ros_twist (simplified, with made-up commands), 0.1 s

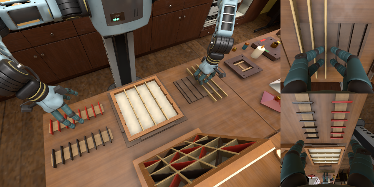R 444 -353 173, 0 30 -95, -100 1 0, 112, tips 19 -66 131, 19 66 131, -19 66 131, -19 -66 131. L 478 284 53, 0 0 -100, 0 -100 0, 14, tips 19 15 131, 19 -15 131, -19 -16 131, -19 15 131. Base. Camera 767 -214 622, -51 22 -83, 42 91 -1

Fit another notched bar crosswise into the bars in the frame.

right_twist: {linear: {x: 0.000, y: 0.000, z: 0.000}, angular: {x: 0.00, y: 0.00, z: 0.00}}
right_gripper: {position: 0.112}
right_thumb: {thumb_x: 0.000, thumb_y: 0.000, thumb_z: 0.000}
right_index: {index_x: 0.000, index_y: 0.000, index_z: 0.000}
right_middle: {middle_x: 0.000, middle_y: 0.000, middle_z: 0.000}
right_ring: {ring_x: 0.000, ring_y: 0.000, ring_z: 0.000}
left_twist: {linear: {x: 0.000, y: 0.000, z: 0.000}, angular: {x: 0.00, y: 0.00, z: 0.00}}
left_gripper: {position: 0.014}
left_thumb: {thumb_x: 0.000, thumb_y: 0.000, thumb_z: 0.000}
left_index: {index_x: 0.000, index_y: 0.000, index_z: 0.000}
left_middle: {middle_x: 0.000, middle_y: 0.000, middle_z: 0.000}
left_ring: {ring_x: 0.000, ring_y: 0.000, ring_z: 0.000}
cmd_vel: {linear: {x: 0.000, y: 0.000}, angular: {z: 0.00}}
